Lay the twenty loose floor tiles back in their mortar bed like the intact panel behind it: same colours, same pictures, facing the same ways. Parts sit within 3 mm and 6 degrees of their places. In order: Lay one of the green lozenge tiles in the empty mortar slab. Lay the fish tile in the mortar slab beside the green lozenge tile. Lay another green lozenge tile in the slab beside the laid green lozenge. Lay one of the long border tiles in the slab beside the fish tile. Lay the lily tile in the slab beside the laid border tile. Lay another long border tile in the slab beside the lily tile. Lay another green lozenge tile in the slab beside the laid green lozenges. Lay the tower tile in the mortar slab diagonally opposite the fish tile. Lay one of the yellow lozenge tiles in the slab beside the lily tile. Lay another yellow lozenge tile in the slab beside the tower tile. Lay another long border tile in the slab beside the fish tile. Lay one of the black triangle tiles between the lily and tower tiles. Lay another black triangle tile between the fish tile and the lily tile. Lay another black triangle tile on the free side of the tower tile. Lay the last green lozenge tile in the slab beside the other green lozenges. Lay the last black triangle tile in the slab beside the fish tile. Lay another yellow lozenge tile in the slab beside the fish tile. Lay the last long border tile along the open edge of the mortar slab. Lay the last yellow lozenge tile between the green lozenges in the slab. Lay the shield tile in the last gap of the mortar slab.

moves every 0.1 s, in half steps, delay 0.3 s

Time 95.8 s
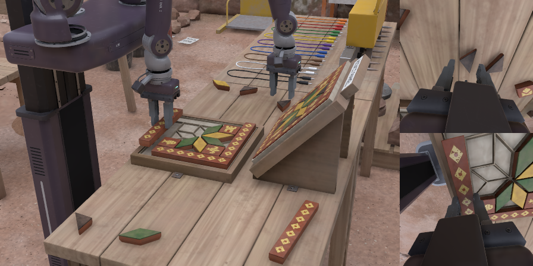C527 R465664582499600500592501461031e465536582 L558669640501600501587500450049e528548641

R498516499 L496514500500502500500
R498506499 L496508500
R498502499500500500510 L498502499500500500460
R498502499500500500505 L498498499500500500460
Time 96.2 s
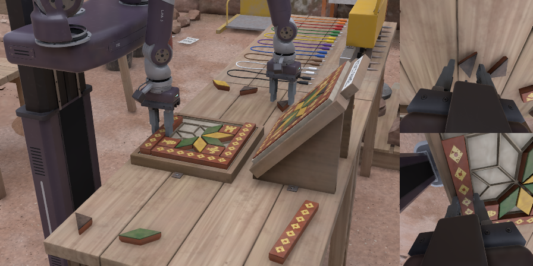C527 R465670582499600500592501462031e467542583 L558674640500600500586500449049e529552641

L498498499500500500460
hold
R496496498 L498496499
R496484498 L498484499
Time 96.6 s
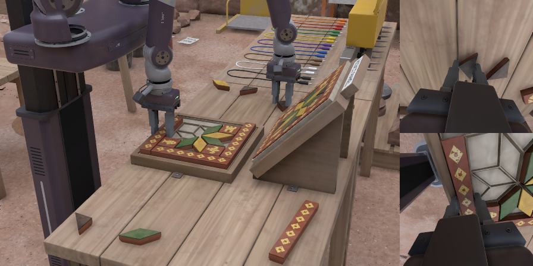C527 R465671582499600500592501461036e467544583 L558675640500600500586500448032e530554641

R497472497500502500500 L497470497
R493470486501510498500 L489458489
R486474471500522500514 L481454477
R476484449500538500500 L471456460500498500500
R469492429500552500500 L462464445500496500500
